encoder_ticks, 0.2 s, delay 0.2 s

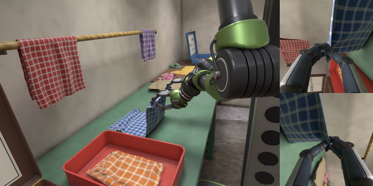R joints -62 -38 117 -36 -64 73, 341 -103 202, 97 2 -23, 23 0 97, 0, tips 0 -2 145, 12 6 147, -12 6 148. L joints -65 -38 117 -36 -67 77, 337 108 202, 97 2 -23, -23 -1 -97, 0, tips 0 3 145, 12 -4 147, -12 -5 147. Torso joints 782. Base. Camera 12 793 521, 48 -81 -33, -88 -47 -10
1337,1618,3376,1642,1320,2879,0,0,-2,145,12,6,147,-12,6,148,1313,1619,3377,1634,1288,2922,0,0,3,145,12,-4,147,-12,-5,147,782,0,0,2048

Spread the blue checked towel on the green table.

1327,1617,3370,1721,1295,2858,0,0,28,124,12,-20,133,-12,-22,132,1305,1618,3371,1714,1272,2903,0,0,-27,124,12,21,133,-12,21,132,782,0,0,2048
